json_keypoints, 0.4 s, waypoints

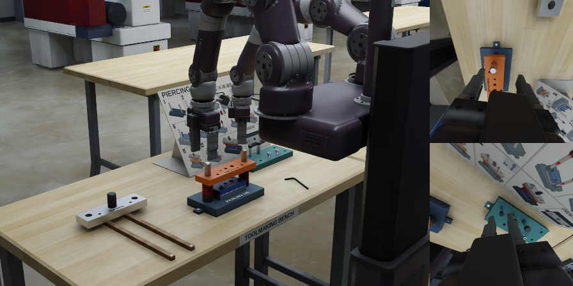R 530 -207 99, -1 0 -100, 70 -71 0, 27. L 397 107 171, 1 -1 -100, 99 -16 1, 70. Base. Camera -702 1198 736, 66 -68 -33, -72 -69 0
{"right": {"points": [530.9, -206.4, 218.9, 513.4, -189.9, 98.9, 546.7, -223.7, 98.8]}, "left": {"points": [396.0, 108.5, 291.4, 441.2, 100.3, 171.8, 352.4, 114.5, 171.0]}, "base": [0.0, 0.0, 0.000]}

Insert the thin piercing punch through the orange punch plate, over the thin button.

{"right": {"points": [531.6, -206.3, 210.9, 514.8, -189.9, 90.9, 547.8, -223.2, 90.9]}, "left": {"points": [434.2, 252.8, 307.4, 474.9, 233.0, 187.6, 394.4, 273.1, 187.3]}, "base": [-0.1, 0.0, 0.000]}
